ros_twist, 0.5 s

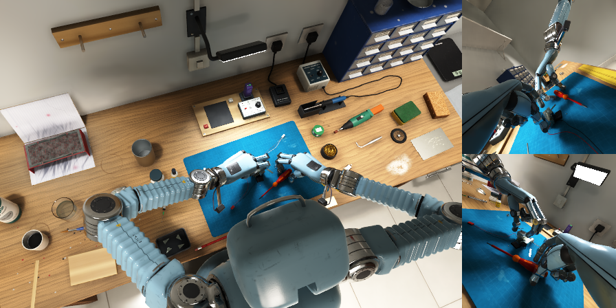R 362 -250 22, -8 19 -98, 93 38 0, 36, tips 16 63 127, 25 115 127, 7 116 127, -9 63 71, -20 61 62. L 405 -137 46, 5 -30 -95, -17 94 -30, 39, tips 16 -61 127, 26 -116 127, 6 -117 127, -9 -63 72, -20 -61 63. Camera 100 156 1187, 32 -19 -93, -34 -94 8

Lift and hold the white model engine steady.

right_twist: {linear: {x: 0.000, y: 0.000, z: 0.000}, angular: {x: 0.00, y: 0.00, z: 0.00}}
right_gripper: {position: 0.019}
right_thumb: {thumb_x: 0.000, thumb_y: 0.018, thumb_z: 0.000}
right_index: {index_x: 0.000, index_y: -0.017, index_z: 0.000}
right_middle: {middle_x: 0.000, middle_y: -0.017, middle_z: 0.000}
right_ring: {ring_x: 0.000, ring_y: 0.000, ring_z: 0.000}
right_little: {little_x: 0.000, little_y: 0.000, little_z: 0.000}
left_twist: {linear: {x: 0.001, y: -0.006, z: -0.017}, angular: {x: 0.00, y: 0.00, z: 0.00}}
left_gripper: {position: 0.039}
left_thumb: {thumb_x: 0.000, thumb_y: 0.000, thumb_z: 0.000}
left_index: {index_x: 0.000, index_y: 0.000, index_z: 0.000}
left_middle: {middle_x: 0.000, middle_y: 0.000, middle_z: 0.000}
left_ring: {ring_x: 0.000, ring_y: 0.000, ring_z: 0.000}
left_little: {little_x: 0.000, little_y: 0.000, little_z: 0.000}
